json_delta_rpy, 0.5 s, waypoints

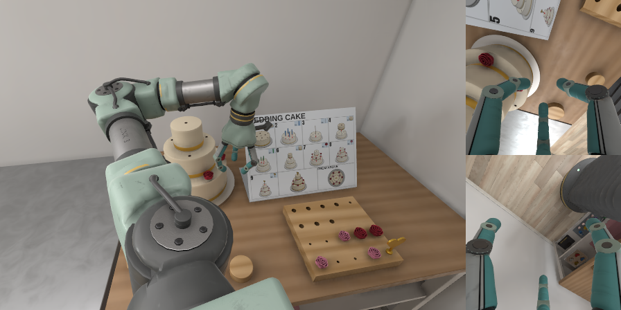R 386 -351 358, 0 0 -100, 0 100 0, 142, tips 0 -82 147, 71 41 147, -71 41 147. L 224 546 204, -10 8 -99, 61 -78 -12, 50, tips 0 33 146, 29 -16 146, -28 -16 146. Base. Head 70 37. Camera 53 83 611, 27 75 -60, 94 -34 0

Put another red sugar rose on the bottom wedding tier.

{"right": {"position": {"x": -0.2, "y": 0.0, "z": 0.2}}, "left": {"position": {"x": 150.2, "y": -122.6, "z": -9.7}, "rotation": {"roll": -6.7, "pitch": -0.5, "yaw": 34.1}, "thumb": {"thumb_x": 0.0, "thumb_y": -0.1, "thumb_z": -0.2}, "index": {"index_x": 0.2, "index_y": 0.1, "index_z": 0.0}, "middle": {"middle_x": -0.6, "middle_y": -0.3, "middle_z": -0.1}}, "base": {"forward": 0.2, "left": 0.1, "turn_left": 0.0}, "head": {"pan": -0.1, "tilt": 0.0}}
